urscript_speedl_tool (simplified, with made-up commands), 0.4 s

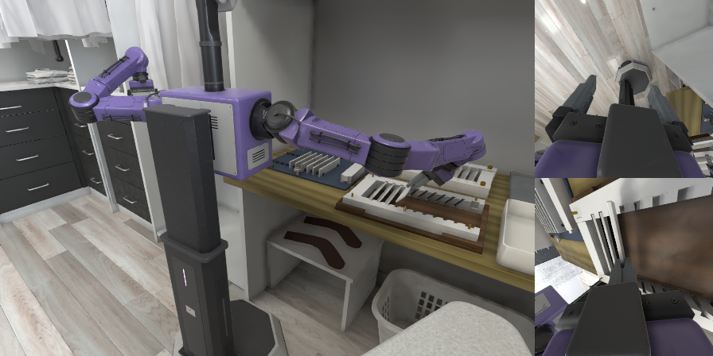R 483 437 909, -45 79 41, 63 61 -47, 5. L -552 238 1348, 0 100 0, 96 0 27, 94. Base. Camera 528, -1 40 92, 100 2 0

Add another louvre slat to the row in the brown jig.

right: speedl(in_tool([-0.001, 0.008, 0.004, 0.02, 0.01, 0.01]), a=5)
right: rq_move(255)
left: speedl(in_tool([0.000, 0.000, 0.000, 0.00, 0.00, 0.00]), a=5)
left: rq_move(0)
set_base([0.000, 0.000, 0.000])
